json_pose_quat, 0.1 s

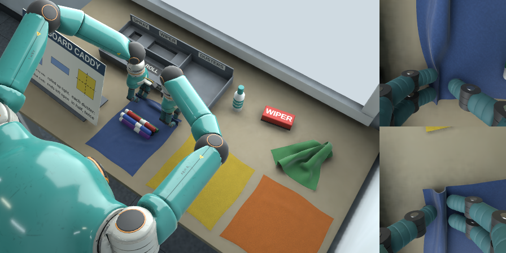R 543 28 17, 0 -1 -100, -100 -1 0, 11, tips 0 -15 145, 12 12 146, -12 13 146. L 544 186 17, 0 0 -100, -100 0 0, 12, tips 0 15 145, 12 -14 146, -12 -14 146. Base. Camera -84 -482 1264, 43 30 -85, 61 -79 3
{"right": {"position": [0.543, 0.028, 0.017], "rotation": [0.003, 0.710, -0.705, 0.004], "gripper": 0.011, "thumb": [0.000, -0.015, 0.145], "index": [0.012, 0.012, 0.146], "middle": [-0.012, 0.013, 0.146]}, "left": {"position": [0.544, 0.186, 0.017], "rotation": [0.001, 0.708, -0.707, -0.001], "gripper": 0.012, "thumb": [0.000, 0.015, 0.145], "index": [0.012, -0.014, 0.146], "middle": [-0.012, -0.014, 0.146]}, "base": [0.000, 0.000, 0.000]}

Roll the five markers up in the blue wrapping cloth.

{"right": {"position": [0.540, 0.028, 0.015], "rotation": [0.004, 0.710, -0.704, 0.004], "gripper": 0.003, "thumb": [0.000, -0.011, 0.145], "index": [0.012, 0.007, 0.146], "middle": [-0.012, 0.009, 0.146]}, "left": {"position": [0.540, 0.188, 0.015], "rotation": [0.003, 0.708, -0.706, -0.004], "gripper": 0.004, "thumb": [0.000, 0.010, 0.145], "index": [0.012, -0.010, 0.146], "middle": [-0.012, -0.010, 0.146]}}
